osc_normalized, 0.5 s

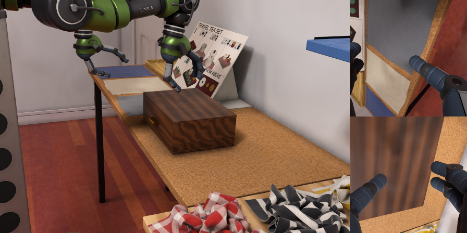R 405 -191 954, 43 1 -90, 90 0 43, 58, tips 0 -38 145, 12 37 146, -12 37 147. L 314 134 920, 59 -11 -80, -80 6 -59, 61, tips 0 9 145, 12 -69 147, -12 -69 147. Base. Camera -286 -1079 1263, 55 75 -35, 81 -58 3

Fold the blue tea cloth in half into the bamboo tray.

[-0.081, 0.594, -0.008, 0.019, 0.010, 0.013, 0.08, 0.000, 0.000, 0.000, 0.000, 0.000, 0.000, 0.000, 0.000, 0.000, 0.054, 0.624, 0.041, -0.012, 0.169, 0.070, 0.03, 0.000, 0.000, 0.000, 0.000, 0.000, 0.000, 0.000, 0.000, 0.000, 0.000, 0.000, 0.000]
